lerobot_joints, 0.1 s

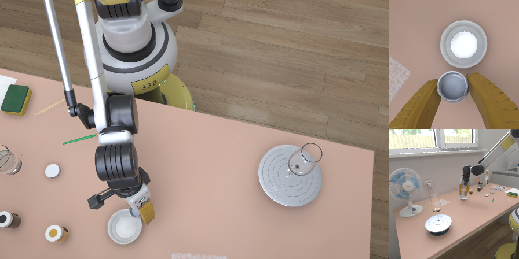R joints 26 28 133 1 77 -129, 557 -247 87, 21 -7 -98, -96 -23 -19, 40. Torso joints 10. Camera 751 -205 971, -33 21 -92, 54 84 0
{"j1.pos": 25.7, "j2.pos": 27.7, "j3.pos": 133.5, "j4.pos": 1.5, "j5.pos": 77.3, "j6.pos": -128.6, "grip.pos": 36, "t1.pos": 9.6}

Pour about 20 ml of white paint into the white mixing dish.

{"j1.pos": 28.1, "j2.pos": 30.5, "j3.pos": 133.0, "j4.pos": 2.8, "j5.pos": 77.7, "j6.pos": -130.0, "grip.pos": 30, "t1.pos": 9.6}
